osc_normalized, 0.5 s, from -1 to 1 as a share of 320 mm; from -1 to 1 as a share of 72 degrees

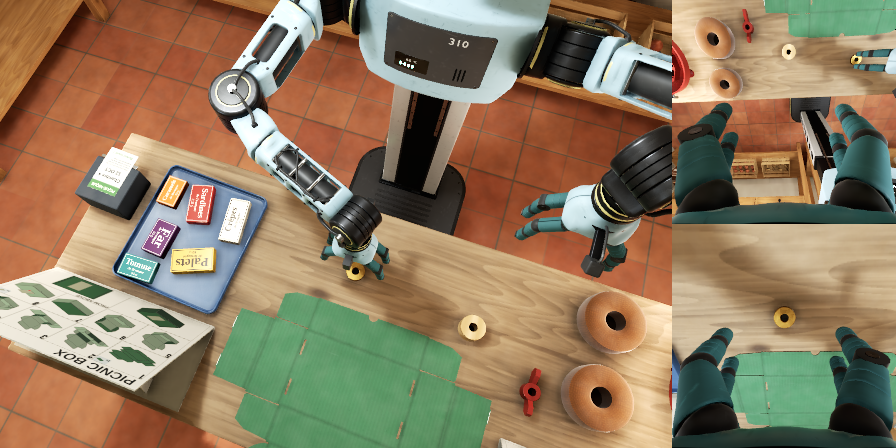R 477 -33 988, 0 0 -100, 1 100 0, 108, tips 19 -61 131, 19 62 131, -19 62 131, -19 -62 131. L 430 276 1290, 0 0 -100, -5 -100 0, 108, tips 19 62 131, 19 -62 131, -19 -62 131, -19 62 131. Base. Camera 745 57 1960, -31 -15 -94, -34 94 -3

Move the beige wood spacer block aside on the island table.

[0.000, 0.000, -0.047, 0.006, 0.001, 0.000, -0.19, 0.000, 0.051, 0.001, 0.000, -0.048, 0.001, 0.000, -0.048, 0.001, 0.000, 0.047, 0.001, 0.062, -0.016, -0.252, 0.014, 0.015, -0.602, -0.35, 0.000, -0.040, 0.001, 0.000, 0.051, 0.001, 0.000, 0.051, 0.001, 0.000, -0.051, 0.001, 0.000, 0.000, 0.000]
